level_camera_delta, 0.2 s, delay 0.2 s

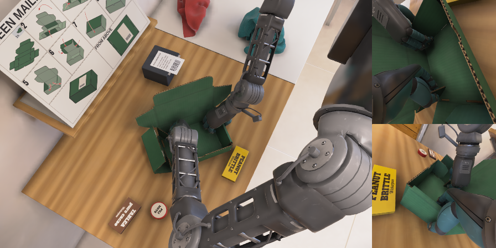R 75 1115 504, 3 99 11, -94 6 -35, 22, tips 15 29 124, 20 66 125, 3 66 125, -13 64 122. L -103 1101 460, -63 77 9, -53 -35 -77, 0, tips 15 -38 123, 24 -53 125, 6 -51 124, -10 -43 56. Base. Camera 1138, -4 91 42, 100 4 0

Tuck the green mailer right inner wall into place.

R501502499500500500484t501508498i501496499m501498500r501500500 L503504499499500500501t503469485i494522488m500501500r500500500 B500500500
